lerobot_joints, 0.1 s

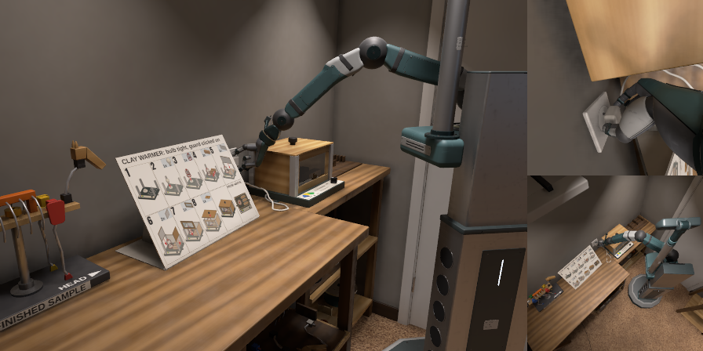R joints -71 62 71 6 169, 325 731 146, 21 95 -23, 8 -25 -97, 23, tips 14 25 123, 14 81 125, 6 46 63. Torso joints 778. Base. Camera -1062 800 471, 96 -12 -27, -12 -99 0
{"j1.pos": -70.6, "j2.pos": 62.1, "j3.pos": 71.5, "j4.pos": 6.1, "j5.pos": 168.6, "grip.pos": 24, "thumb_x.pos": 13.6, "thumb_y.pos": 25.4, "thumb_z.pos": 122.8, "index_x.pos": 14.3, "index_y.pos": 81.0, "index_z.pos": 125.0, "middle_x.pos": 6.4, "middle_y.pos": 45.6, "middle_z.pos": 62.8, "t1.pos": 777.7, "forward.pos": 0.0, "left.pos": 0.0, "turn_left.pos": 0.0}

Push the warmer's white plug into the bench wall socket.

{"j1.pos": -70.2, "j2.pos": 63.6, "j3.pos": 68.6, "j4.pos": 7.8, "j5.pos": 168.4, "grip.pos": 9, "thumb_x.pos": 20.4, "thumb_y.pos": 68.6, "thumb_z.pos": 101.7, "index_x.pos": 24.2, "index_y.pos": 21.4, "index_z.pos": 96.1, "middle_x.pos": 6.5, "middle_y.pos": 45.1, "middle_z.pos": 62.2, "t1.pos": 777.5, "forward.pos": 0.2, "left.pos": 0.0, "turn_left.pos": 0.0}
